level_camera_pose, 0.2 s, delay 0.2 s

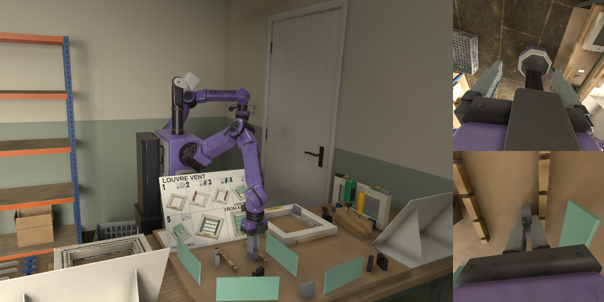R 121 641 1192, 0 100 0, 82 0 57, 15. L 106 337 2167, 0 100 0, 41 0 -91, 94. Base. Camera 708, 1 22 98, 100 -3 0
R530660548500600500582500557015 L527584792500600500541500409094 B500500500

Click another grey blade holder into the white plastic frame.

R535644554500600500583500556000
